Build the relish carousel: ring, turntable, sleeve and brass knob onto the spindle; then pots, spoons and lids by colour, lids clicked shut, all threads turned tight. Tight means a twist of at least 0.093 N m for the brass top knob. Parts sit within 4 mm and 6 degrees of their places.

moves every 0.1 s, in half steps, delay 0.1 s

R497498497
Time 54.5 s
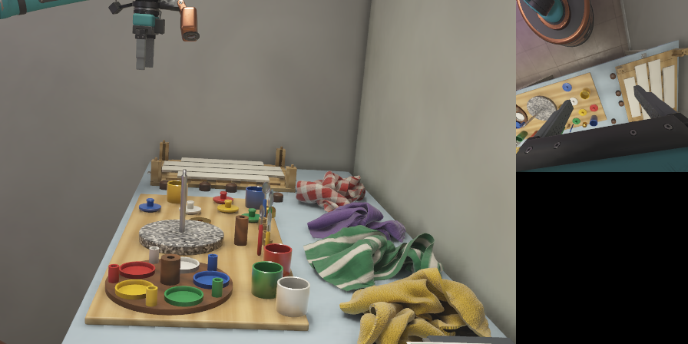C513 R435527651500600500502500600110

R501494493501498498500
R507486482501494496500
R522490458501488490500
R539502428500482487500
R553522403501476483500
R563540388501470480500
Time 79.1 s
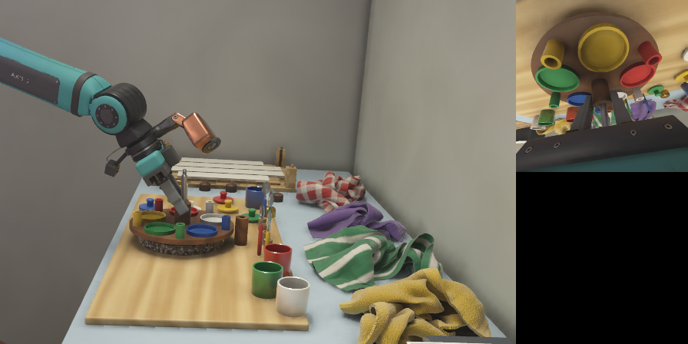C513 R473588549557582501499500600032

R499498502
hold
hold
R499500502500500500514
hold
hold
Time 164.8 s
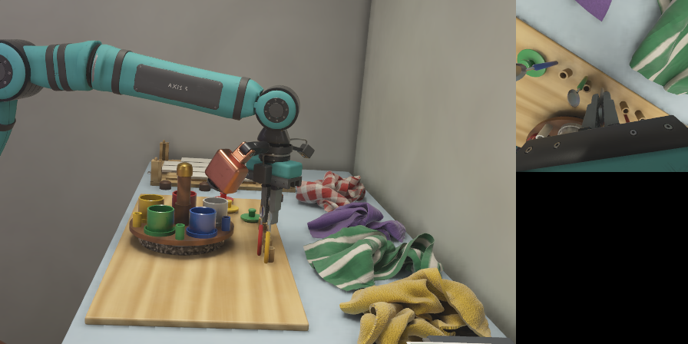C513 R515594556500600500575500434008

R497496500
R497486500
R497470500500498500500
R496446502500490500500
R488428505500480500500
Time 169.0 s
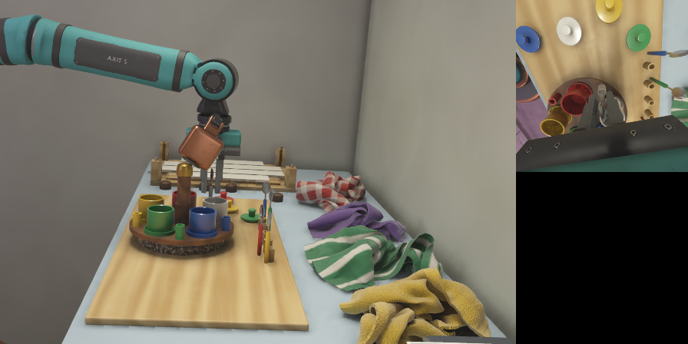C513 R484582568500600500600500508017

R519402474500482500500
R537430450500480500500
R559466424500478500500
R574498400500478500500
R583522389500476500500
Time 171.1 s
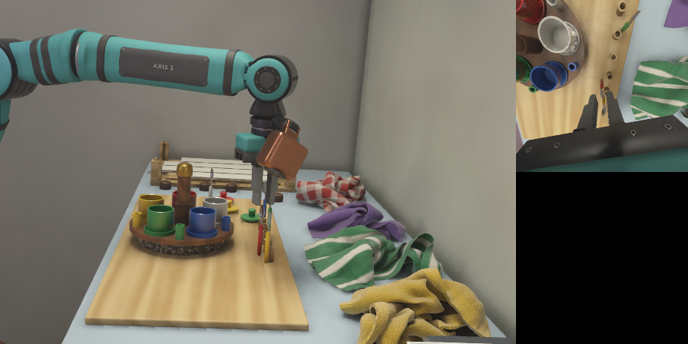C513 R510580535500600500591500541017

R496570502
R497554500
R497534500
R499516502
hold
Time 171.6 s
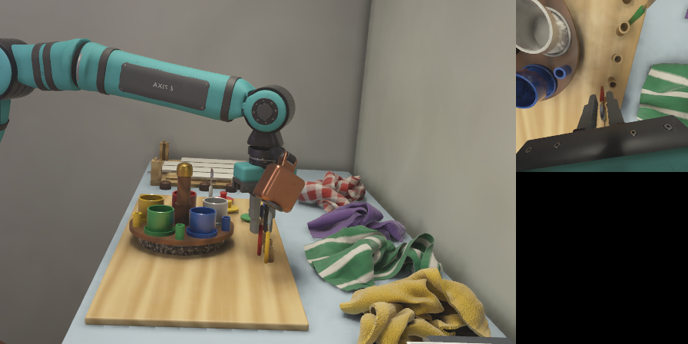C513 R510593535500600500591500541017

hold
R499498502500500500483
hold
hold
hold
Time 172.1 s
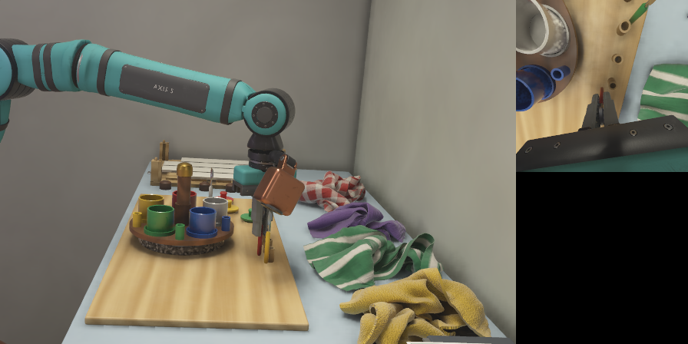C513 R510594535500600500591500541007

R499496502
R499484502
R497466503
R491434511501490498500
R484408523501478498500
R466396544500466500500
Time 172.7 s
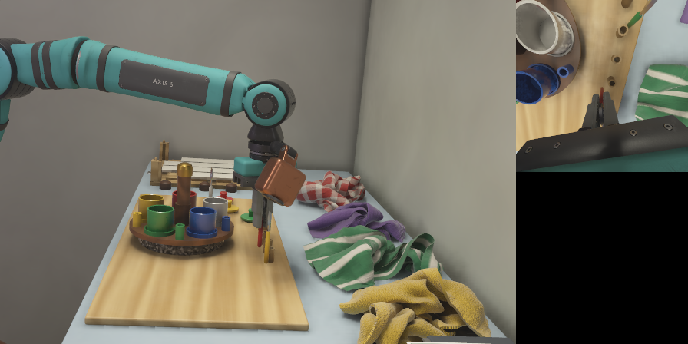C513 R510588535500600500590500543007

R450398565500458500500
R429410581500452500500
R415424588500450500500
R401440590500450500500
R392452585500452500500
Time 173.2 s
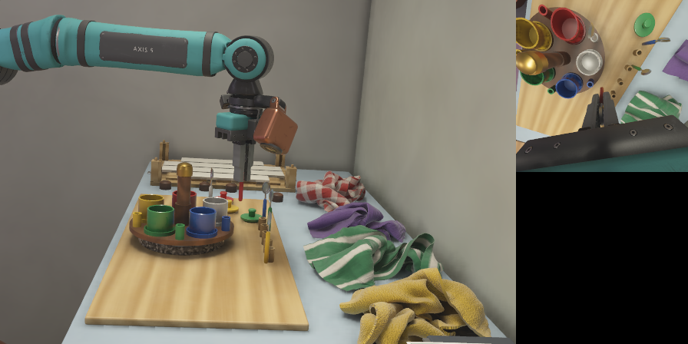C513 R498569549500600500573500569007

R383468577500452500500
R375480568500452500500
R369494557502452501500
R368510546502452501500
R381534533502454501500
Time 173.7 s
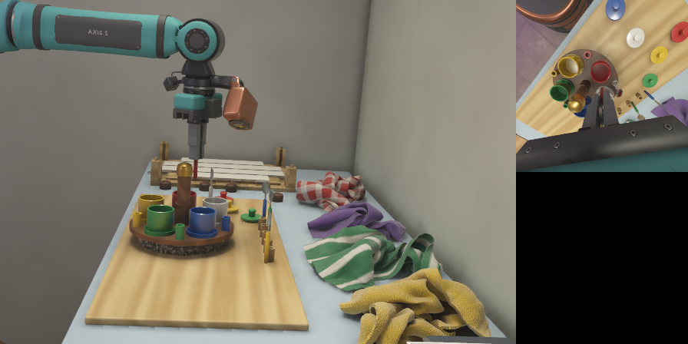C513 R471565564500600500542500591007

R403554523500458500500
R436558511500466500500
R465550505500476500500
R486532501
R494514500500494500500
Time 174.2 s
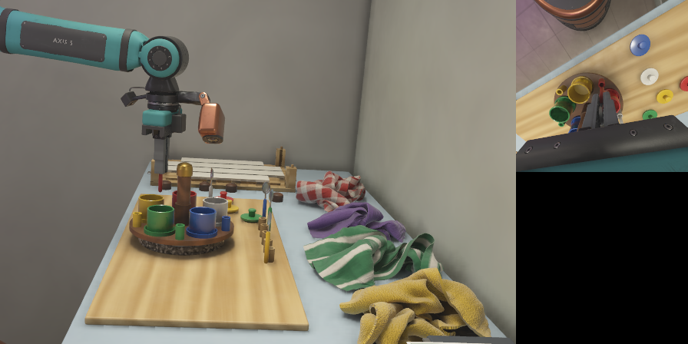C513 R458575567500600500521500598007

hold
hold
hold
R500506500
R500516500
R500530500
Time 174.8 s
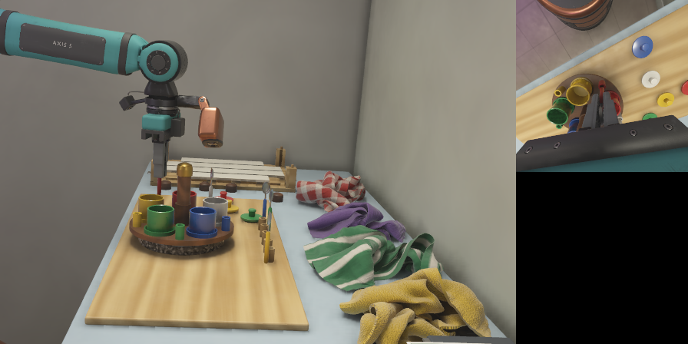C513 R458576567500600500519500598007

R498538499
R497540500
R497534500
R497522500
R497510500
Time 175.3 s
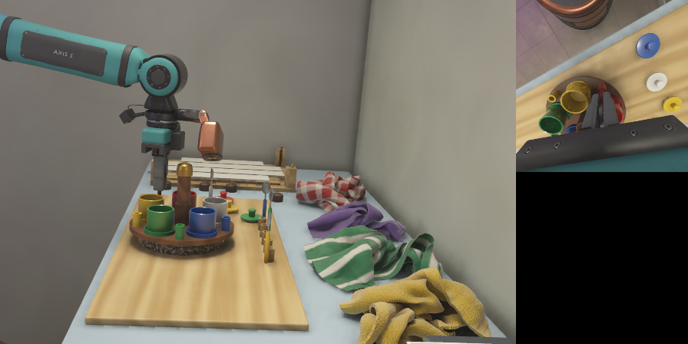C513 R458583567500600500519500598007

hold
hold
hold
R499500502500500500510
hold
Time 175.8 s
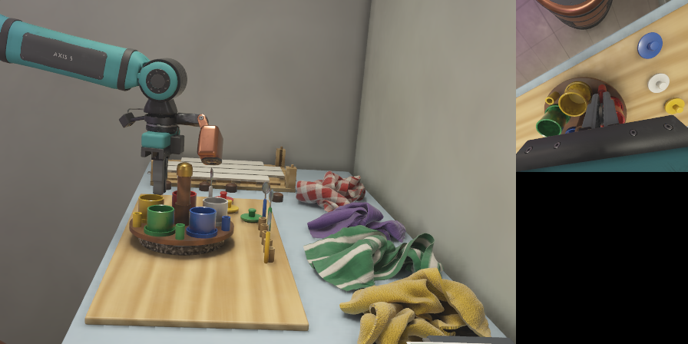C513 R458585567500600500519500598007

hold
hold
R497492500
R498480499
R500458500500496500500
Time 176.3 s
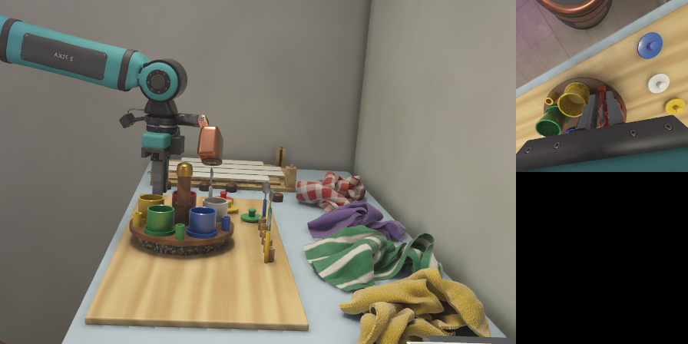C513 R458585567500600500519500598017

R502428501500490500500
R507404504500486500500
R525392508500482500500
R549400513500482500500
R583424523500480500500
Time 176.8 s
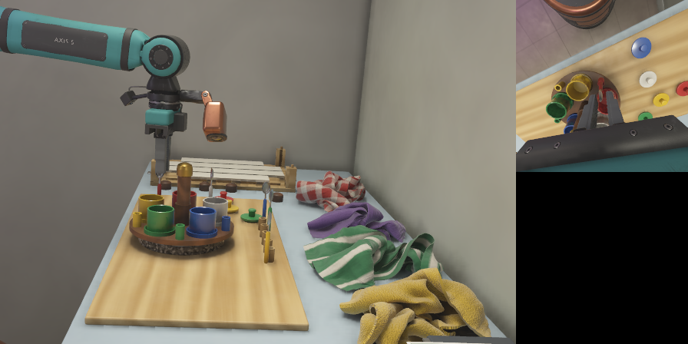C513 R459571567500600500513500599017

R609450529500480500500
R626474533500478500500
R632490535500478500500
R634504536500478500500
R634516536500478500500
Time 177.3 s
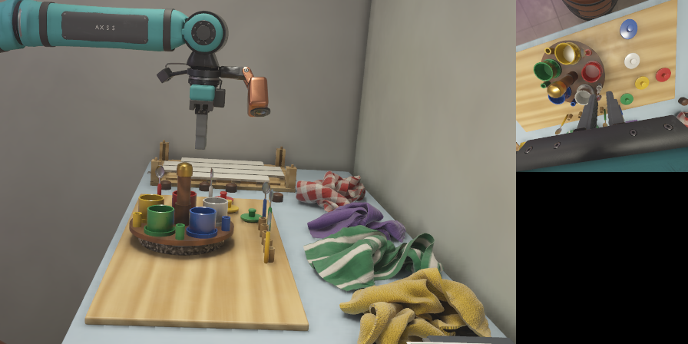C513 R480560573500600500498500600017

R629528535500478500500
R622542532501478498500
R606558529501480498500
R584564524501482498500
R552558515500486500500
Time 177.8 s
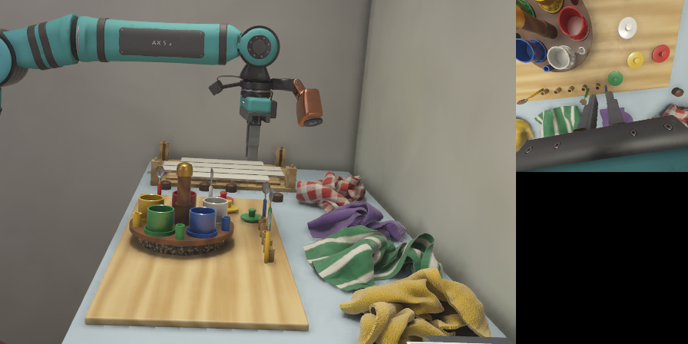C513 R506567580500600500482500598017

R528544508
hold
R500510500501498498500
hold
hold
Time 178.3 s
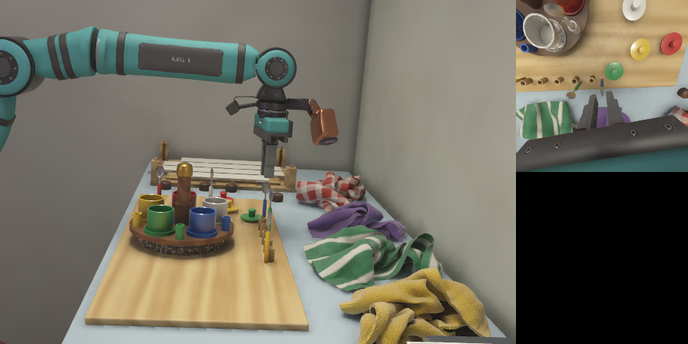C513 R514576582500600500476500597017

hold
R500508500
R497522500
R497548500
R497566500
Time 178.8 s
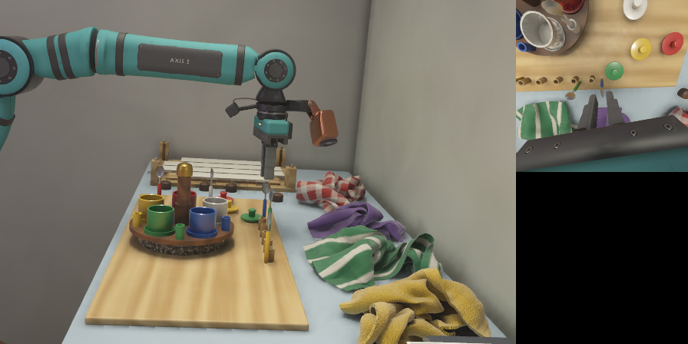C513 R514577582500600500476500597017

R498574499
R498570499
R498554499
R499534502
R497516500
